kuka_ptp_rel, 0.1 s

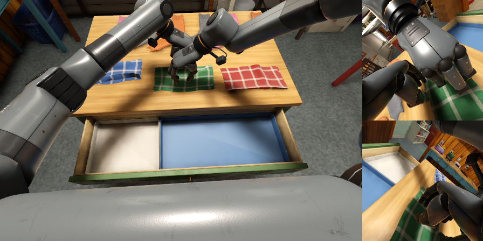R joints 103 46 -134 90 5 31 75, 547 -37 160, 1 1 -100, -1 100 1, 26, tips 17 25 124, 25 68 125, 6 68 124, -13 40 66. L joints 61 21 -48 67 83 -70 -46, 633 -43 160, 0 0 -100, -2 100 0, 26, tips 17 -25 124, 25 -68 124, 6 -68 124, -13 -40 67. Torso joints 590. Base. Head -3 63. Camera 114 -4 659, 45 -3 -89, -6 -100 0

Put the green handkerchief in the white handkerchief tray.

R: GRIP(26.5)
L: PTP_REL {A1 0.03, A2 -0.04, A3 -0.01, A4 -0.09, A5 0.01, A6 0.00, A7 -0.03}
L: GRIP(26.4)
